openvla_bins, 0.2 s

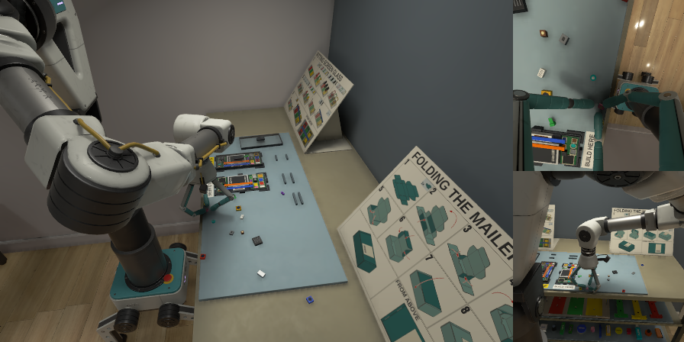R -146 132 878, 4 79 61, -97 -13 22, 17, tips 0 -15 167, 13 7 168, -13 7 167. Base. Camera 633, -4 -79 -61

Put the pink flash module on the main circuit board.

128 129 129 128 128 128 25 128 128 128 128 128 128 128 128 128 128 128 128
